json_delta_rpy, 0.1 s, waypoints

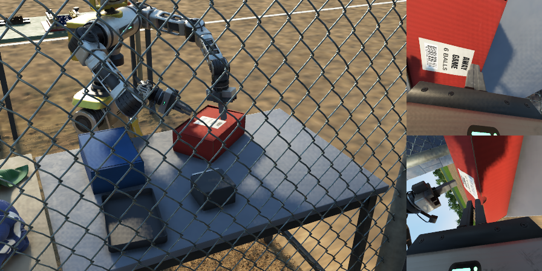R 389 -26 119, 92 11 -38, -39 7 -92, 6. L 547 -49 131, 13 -2 -99, 98 -16 13, 0. Base. Camera 1006 -1621 926, -29 83 -47, 94 33 0

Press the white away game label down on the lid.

{"right": {"position": {"x": -6.9, "y": 0.5, "z": -9.1}, "rotation": {"roll": 0.2, "pitch": 1.3, "yaw": -0.1}, "grip": 0.09}, "left": {"position": {"x": 0.4, "y": -2.9, "z": -7.4}, "rotation": {"roll": 0.0, "pitch": -0.2, "yaw": -0.1}}, "base": {"forward": -0.5, "left": -0.1, "turn_left": 0.0}}
